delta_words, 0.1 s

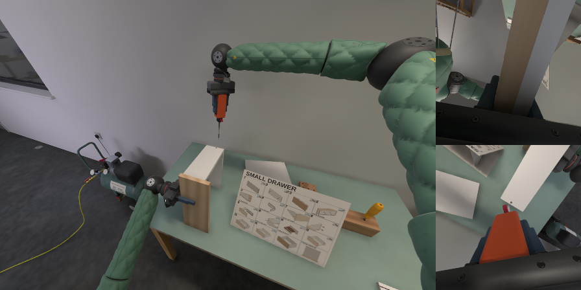R 10 309 647, -4 99 -12, -91 -8 -41, 42. L -101 598 375, 94 0 -35, 34 12 93, 33. Base. Camera 802, 0 62 78, 100 0 0

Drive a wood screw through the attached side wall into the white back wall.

R left 11 down 9 away 1 ccw 1 close 10 L left 1 tipaway 0 close 33
